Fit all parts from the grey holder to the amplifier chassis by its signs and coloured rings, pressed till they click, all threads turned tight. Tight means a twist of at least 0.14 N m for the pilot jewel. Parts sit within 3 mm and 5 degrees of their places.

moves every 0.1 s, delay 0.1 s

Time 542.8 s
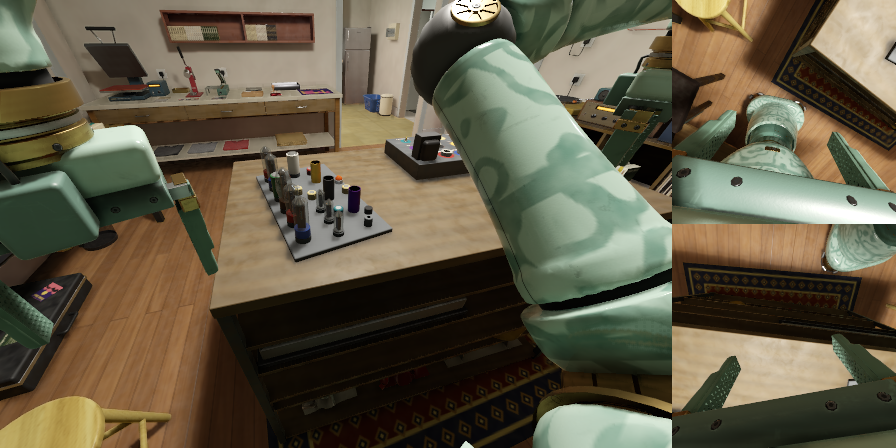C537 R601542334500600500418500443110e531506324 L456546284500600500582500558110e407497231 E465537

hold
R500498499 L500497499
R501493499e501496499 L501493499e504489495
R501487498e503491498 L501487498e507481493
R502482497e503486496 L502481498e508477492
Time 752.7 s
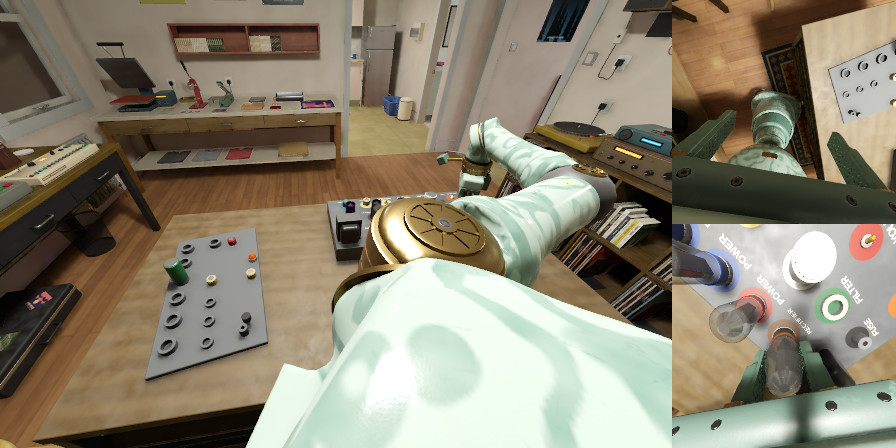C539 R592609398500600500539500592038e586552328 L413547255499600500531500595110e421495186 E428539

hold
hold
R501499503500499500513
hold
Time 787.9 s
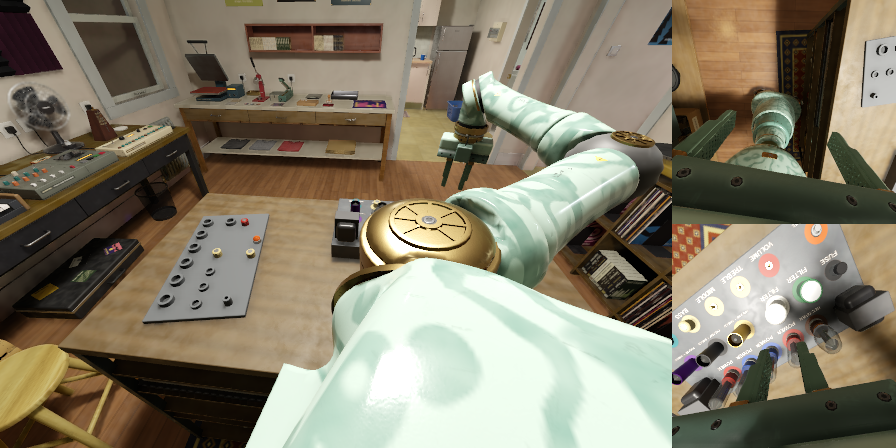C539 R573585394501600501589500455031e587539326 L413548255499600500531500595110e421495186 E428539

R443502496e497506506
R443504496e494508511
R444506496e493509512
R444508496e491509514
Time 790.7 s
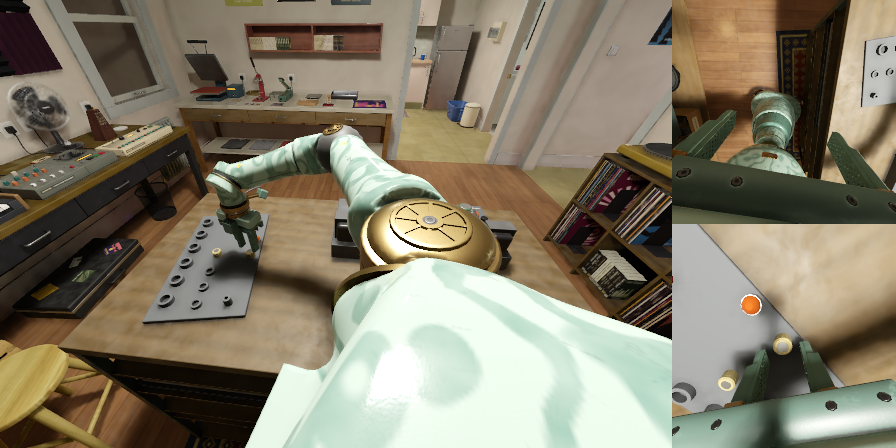C539 R438627380501600501590500457038e503549365 L413548255499600500531500595110e421495186 E428539

hold
hold
R499508502
R498514503
R498515502
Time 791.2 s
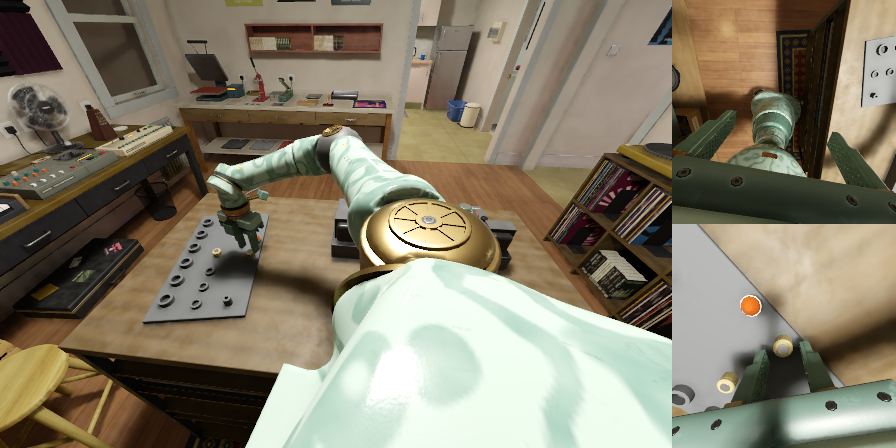C539 R438630380500600501591500457038e502550365 L413548255499600501531500595110e421495186 E428539

R499514502
R500510502
R499505502
hold
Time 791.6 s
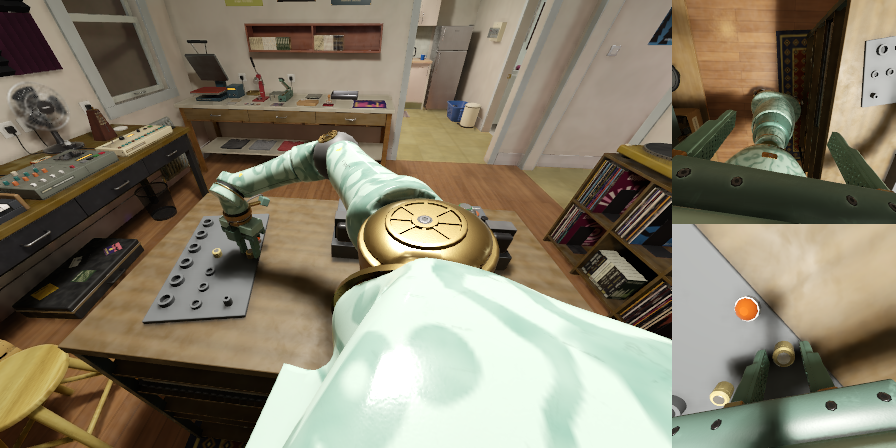C539 R438634380500600501591500457038e501552364 L413548255499600500531500595110e421495186 E428539

hold
R499502502500500500462
hold
hold
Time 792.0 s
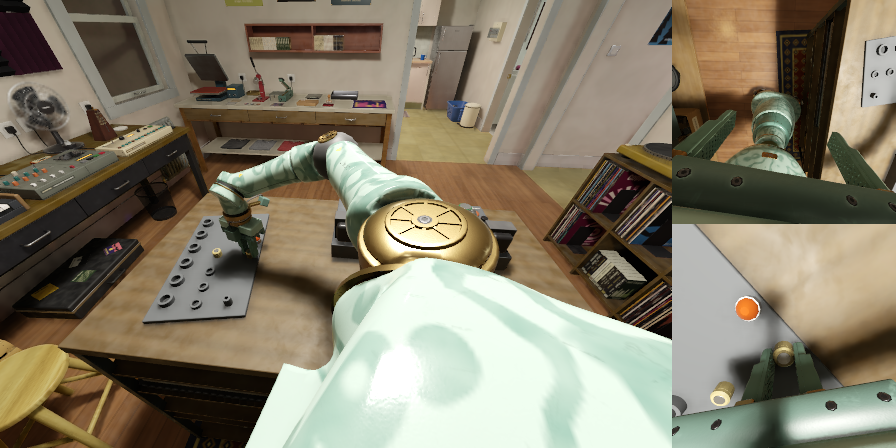C539 R437634380500600501590500457023e501552364 L413548255499600500531500595110e421495186 E428539

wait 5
R499502501
hold
hold
hold
R500492502
R502480502
R509468505
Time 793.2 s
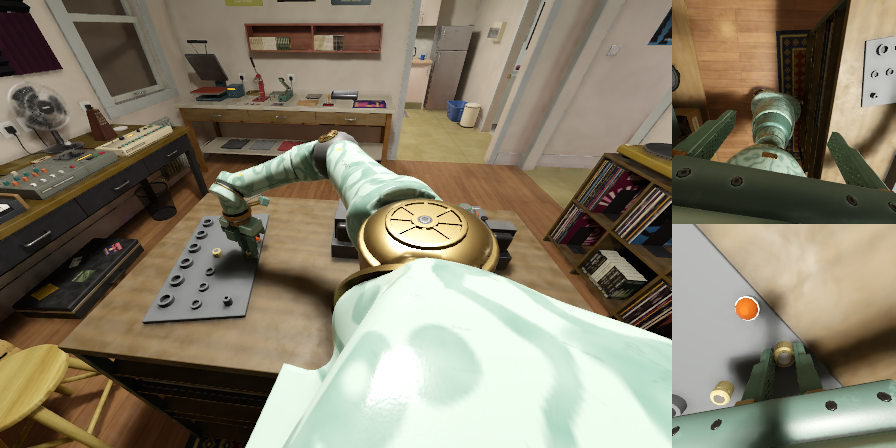C539 R438631380500600501591500458023e503550365 L413548255499600500531500595110e421495186 E428539

R518462508
R528463510
R536468513
R542474515
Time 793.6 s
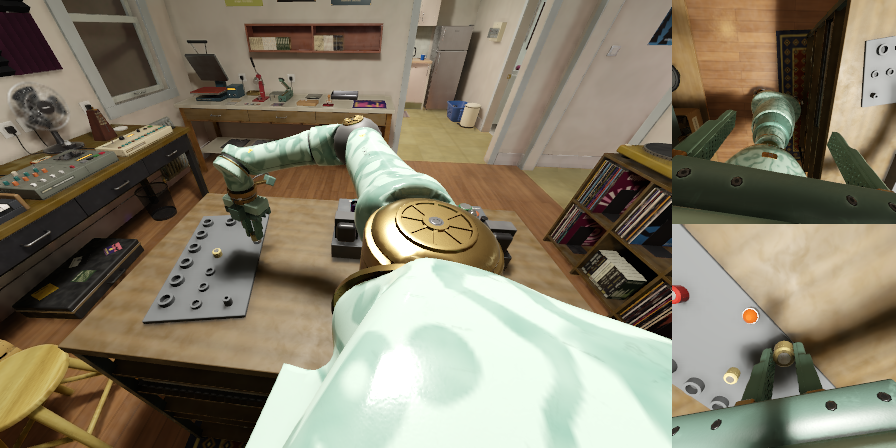C539 R448615383500600501591501457023e518544367 L413548255499600500531500595110e421495186 E428539

R545480516
R546484516499501499500
R547487517
R548490517
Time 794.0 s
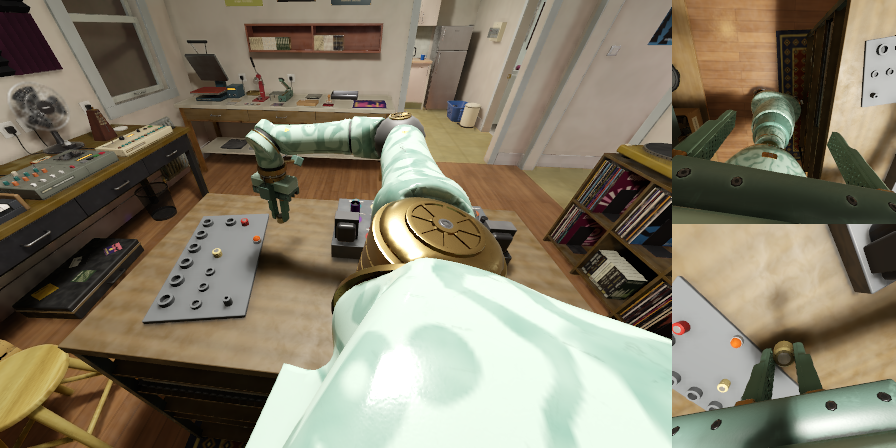C539 R468605389500600500590500457023e537545365 L413548255499600501531500595110e421496186 E428539

R549492517
R549493517500501499500e538509485
R549495517e535510484
R549497518
